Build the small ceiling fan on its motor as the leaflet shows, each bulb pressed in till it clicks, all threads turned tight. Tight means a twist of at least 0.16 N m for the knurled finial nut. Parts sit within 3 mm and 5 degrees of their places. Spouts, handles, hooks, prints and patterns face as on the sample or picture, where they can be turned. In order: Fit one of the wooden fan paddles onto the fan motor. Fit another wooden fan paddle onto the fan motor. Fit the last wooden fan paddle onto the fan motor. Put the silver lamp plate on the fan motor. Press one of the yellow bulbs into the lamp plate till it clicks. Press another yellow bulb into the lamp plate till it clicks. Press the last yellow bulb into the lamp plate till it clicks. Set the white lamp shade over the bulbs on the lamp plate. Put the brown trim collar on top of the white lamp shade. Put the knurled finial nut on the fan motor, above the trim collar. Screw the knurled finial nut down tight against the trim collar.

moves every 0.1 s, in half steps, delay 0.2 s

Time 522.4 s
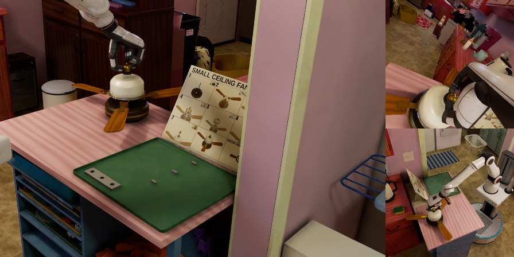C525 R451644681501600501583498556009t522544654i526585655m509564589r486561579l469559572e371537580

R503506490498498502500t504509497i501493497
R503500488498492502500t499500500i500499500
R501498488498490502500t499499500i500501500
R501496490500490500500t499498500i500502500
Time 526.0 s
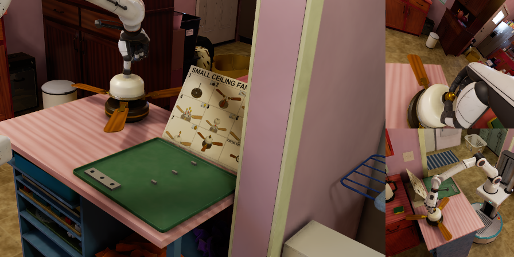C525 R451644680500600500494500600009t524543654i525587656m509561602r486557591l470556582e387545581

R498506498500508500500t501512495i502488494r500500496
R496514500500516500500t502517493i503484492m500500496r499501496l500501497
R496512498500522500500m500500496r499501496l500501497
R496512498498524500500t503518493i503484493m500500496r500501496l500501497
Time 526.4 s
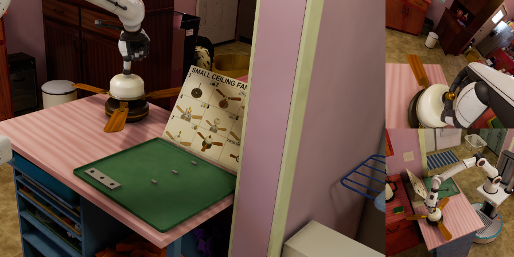C525 R452644680500600501499499600007t524545653i525586655m509561597r486557586l471557578e386544580

R498512498498524500500m500501496r500501496l500501497
R498510498500524500500l500501497
R498510498500516500500
Rm500502498r499502499l500501499
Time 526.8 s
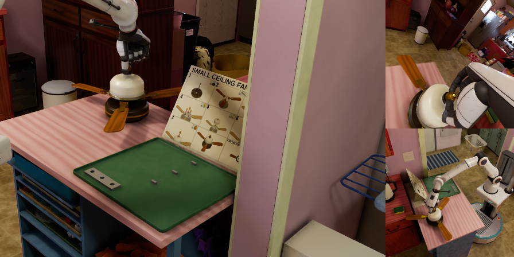C525 R451644681500600501516499599007t521545653i526586655m509562592r486558581l470558574e382541579

hold
hold
R498512498496522500500t507518493r500502499
R498512498496542500500
R498512498498546500500
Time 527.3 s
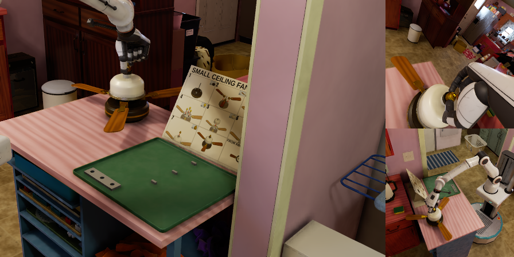C525 R451644681500600501520499598008t521545653i526585655m509564589r486560580l469560573e382541579

R500510496498544500500
R500510496498536500500
R500510496498522498500t512519493i502485494
hold
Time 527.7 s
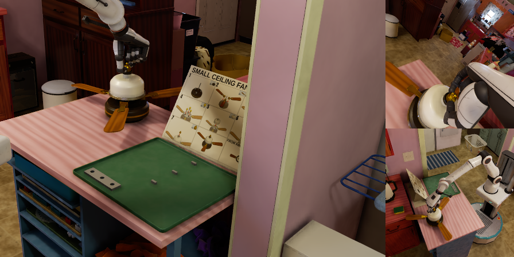C525 R451644681500600501548499588009t517544653i527585655m509564589r486561579l469560572e377538578

hold
hold
R503506492498496502500t506513495i500490496
R505502490498490502500t501503499i500498499
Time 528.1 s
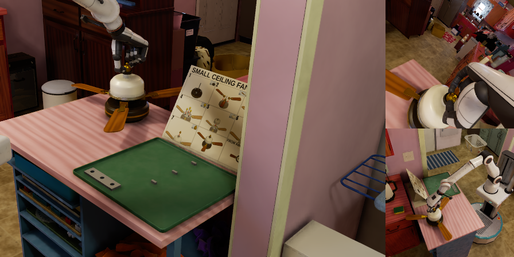C525 R451644681501600501556498583009t520544654i527585655m509564589r486561579l469560572e375537578

R505498490498490500500t499499500i500501500
R505496492498490500500t499498500
R503494494500492500500t499497500i500502500
R502494496500494500500t499497500i500502500
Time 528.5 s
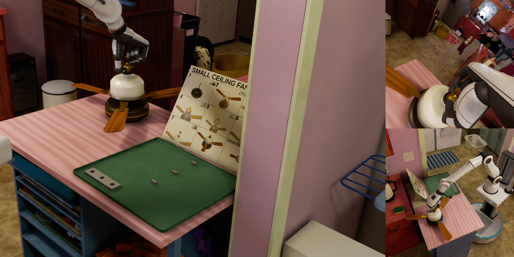C525 R451644681501600500550499587010t521543654i527586655m509564589r486561579l469560572e376538578

R500494496t500496500i499506500m500499504r500499502l500499502
Rt502498500i498507500m500498509r500500505l501497507
R498496498t503499500m500497511r500498505l500498505
Ri498502501m500499510r500497509l502496505
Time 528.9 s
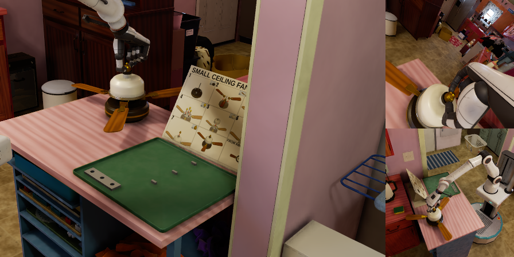C525 R452643680501600500546500589017t520539654i526591656m509563591r486561581l469559573e377538577

Rt502500501m500500507l501498504
Rr500501505l501498504
R498496498t501498500i500502500r500500503
R498480498t499492502i499508502m500500501r500500503l501500502
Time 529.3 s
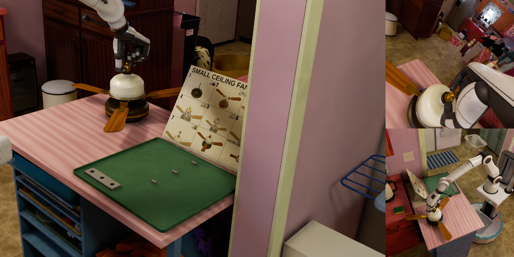C525 R452643680501600500546500589018t523538654i524595657m509561603r486557589l470555580e377538577

R498460496t496488511i497513512l501501502
R499436488500506500500t497487518i498512519r500499502
R498428478500514502500t502484518i499514517l500501501
R496458461500524500500t502489511
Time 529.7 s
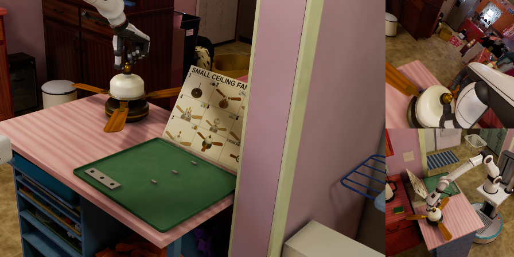C525 R451637680501600500547500589033t522529662i522606665m509561605r486558593l470555584e374536575

R495506445500532500500t500494504
R496534439500536500500t500499501i500501500
R496540439498536500500t499500500
R494544439498536500500
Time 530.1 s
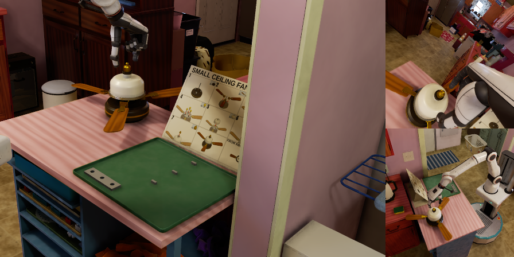C525 R451631672500600501561499580052t523516677i522617678m509561605r486557594l470556584e369532569

R494544441498536500500
R494544439498538500500
R494544439498538500500
R494544437496538500500
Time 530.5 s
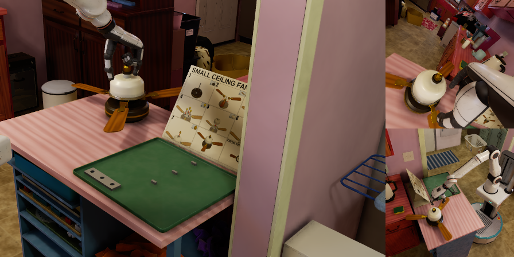C525 R450641658500600502582499557052t522516677i522617678m509561605r486557594l470556584e365529564

R496544439496536498500
R496544441498536498500
R494544441498536500500
R496542441498534500500
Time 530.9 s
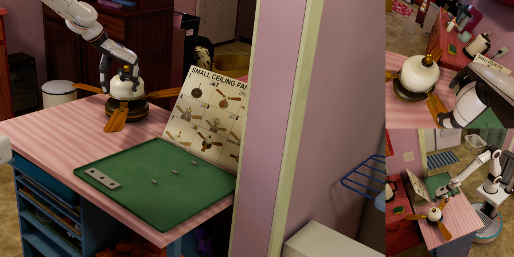C525 R449649646500600501594499535052t522516677i522617678m509561605r486557594l470556584e363528563

R495538447498532500500
R496530459498526500500
R497520474496516500500
R497510486
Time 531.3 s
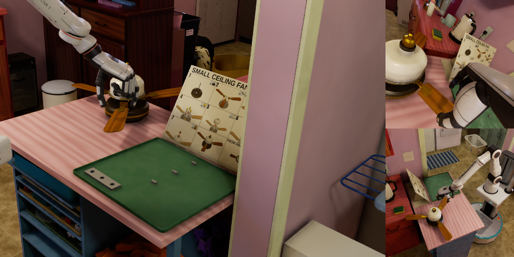C525 R448659633500600502600500507052t522516677i522617678m509561605r486557594l470556584e364529564

R499502494498502500500
R498500498
hold
R498502500
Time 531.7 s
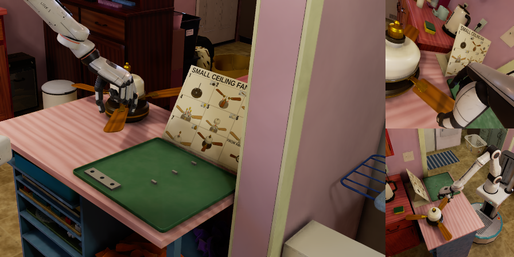C525 R448661631501600500600499502052t522516677i522617678m509561605r486557594l470556584e364529565

R498514500
R498528500
R498538500
R500540498
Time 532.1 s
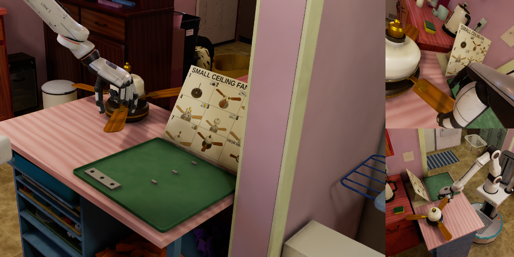C525 R448662631500600500600500502052t522516677i522617678m509561605r486557594l470556584e365529566

R508532499
R516522500
R520510498
R520500498
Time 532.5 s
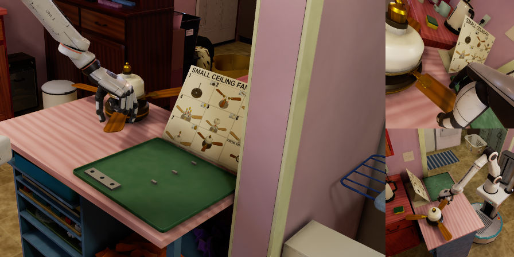C525 R449671631500600500600500502052t522516677i522617678m509561605r486557594l470556584e370533571

R520496498
R520498500
R522498500
R522496500t500503500
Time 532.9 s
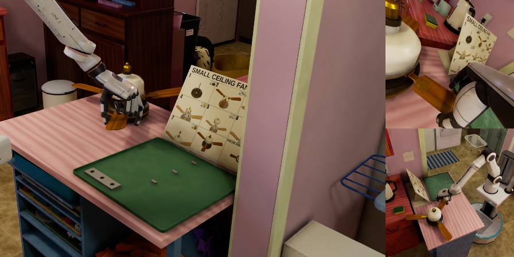C525 R454672631500600500600500502055t522513677i522617678m509561605r486557594l470556584e372534572

R520496498t500504500
R518498500t500505500
R512498499t501506500
Rt501506500
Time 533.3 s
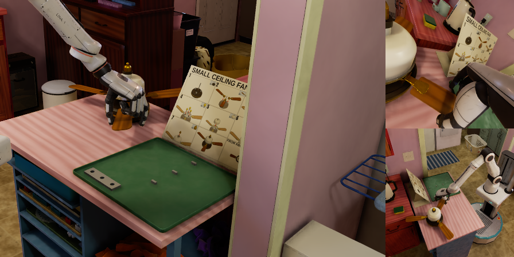C525 R458672631500600500600500502055t521513677i522617678m509561605r486557594l470556584e374535572

hold
hold
hold
hold
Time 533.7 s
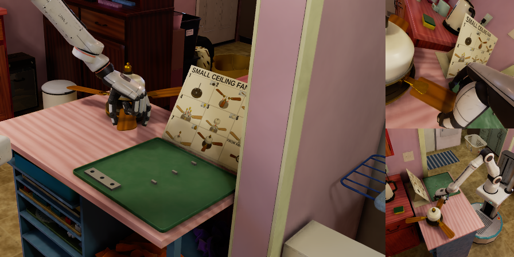C525 R459672631500600500600500502050t521517677i522617678m509561605r486557594l470556584e375535573

Rt501501500
Rt501500500
Rt501498500
R496496500t500498500
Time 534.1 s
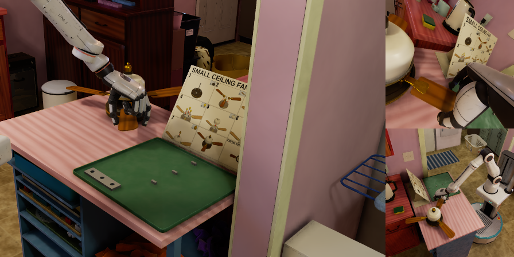C525 R459672631500600500600500502049t522518677i522617678m509561605r486557594l470556584e375535573

R488492499
R484480498
R490456499t500499500
R492432495
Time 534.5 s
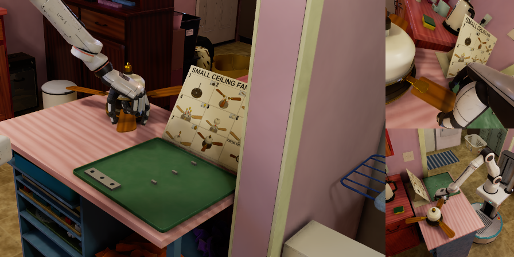C525 R458670631501600500600499502051t522517677i522617678m509561605r486557594l470556584e373534571

R485418486
R474414475
R463414466
R458420462
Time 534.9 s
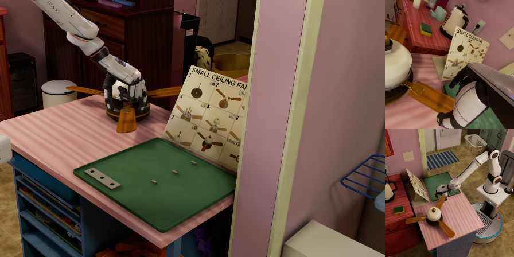C525 R455656629501600500600499502052t522516677i522617678m509561605r486557594l470556584e367530565

R457428464
R465440468
R476458477
R487476487
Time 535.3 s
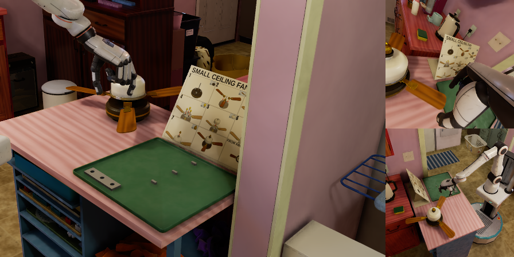C525 R446638621502600501600498502052t522516677i522617678m509561605r486557594l470556584e351524548

R495490493
R498498498500500502500
hold
hold
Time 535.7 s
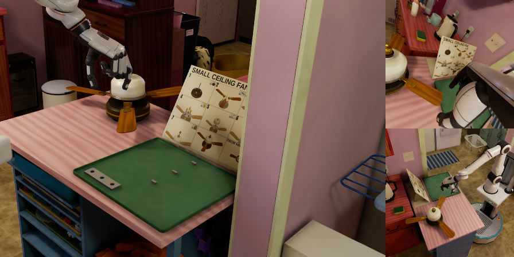C525 R444634619501600501600499502052t522516677i522617678m509561605r486557594l470556584e348523545

hold
hold
hold
hold
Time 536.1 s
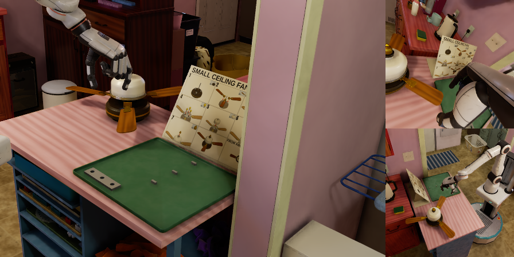C525 R444635620500600501600500502052t522516677i522617678m509561605r486557594l470556584e348523545

hold
hold
hold
R500498498
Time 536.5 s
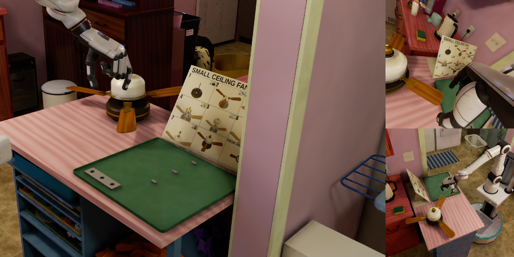C525 R444635620500600501600500502052t522516677i522617678m509561605r486557594l470556584e348523545

done
